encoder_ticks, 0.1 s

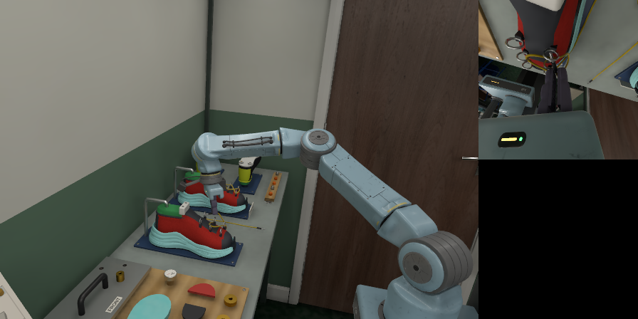R joints 49 67 70 68 164 -110 20, 623 -199 122, -19 13 -97, 44 -87 -20, 4. Torso joints 505. Camera 367 722 630, 19 -92 -33, -97 -22 7
2604,2815,2841,2822,3913,799,2273,4,505

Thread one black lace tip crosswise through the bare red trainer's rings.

2593,2824,2850,2804,3911,786,2293,0,505
